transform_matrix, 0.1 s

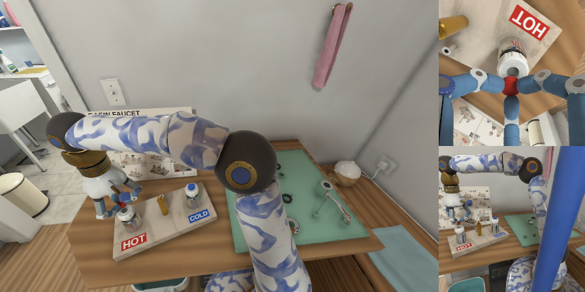R 328 380 144, 1 1 -100, -29 96 1, 17, tips 0 -18 132, 13 7 132, -14 8 133. Base. Camera 25 139 571, 77 -11 -62, -14 -99 0
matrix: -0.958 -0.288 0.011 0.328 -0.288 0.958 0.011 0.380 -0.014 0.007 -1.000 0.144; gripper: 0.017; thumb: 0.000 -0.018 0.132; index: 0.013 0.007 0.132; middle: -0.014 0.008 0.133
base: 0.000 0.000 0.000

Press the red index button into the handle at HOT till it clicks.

matrix: -0.958 -0.288 0.002 0.325 -0.288 0.958 0.004 0.380 -0.003 0.004 -1.000 0.137; gripper: 0.002; thumb: 0.000 -0.013 0.130; index: 0.006 0.004 0.127; middle: -0.006 0.004 0.128
